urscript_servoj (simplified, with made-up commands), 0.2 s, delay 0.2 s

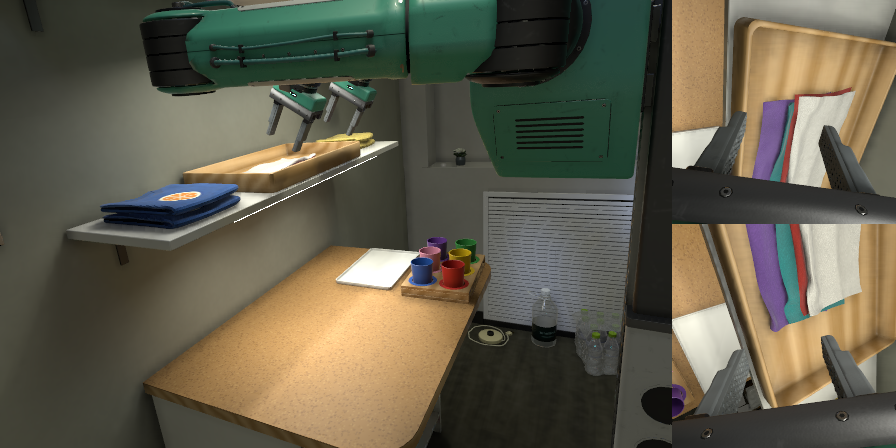R joints 96 56 -92 119 -113 77 -26, 609 -246 498, 51 2 -86, 86 3 51, 65. L joints 93 20 -87 106 62 -92 -3, 605 0 498, 52 2 -86, 86 2 52, 65. Torso joints 832. Base. Camera -31 801 601, 52 -80 -30, -85 -52 -10
right: servoj([1.6840, 0.9709, -1.6042, 2.0701, -1.9704, 1.3363, -0.4557])
right: rq_move(105)
left: servoj([1.6153, 0.3426, -1.5249, 1.8586, 1.0824, -1.6001, -0.0444])
left: rq_move(105)
set_torso([0.832])
set_base([0.000, 0.000, 0.0000])

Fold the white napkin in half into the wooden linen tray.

right: servoj([1.7205, 1.0368, -1.5692, 2.1216, -1.7473, 1.4713, -0.4985])
right: rq_move(69)
left: servoj([1.6072, 0.4468, -1.4419, 1.9740, 1.3048, -1.6788, -0.0541])
left: rq_move(70)
set_base([0.000, 0.000, -0.0001])
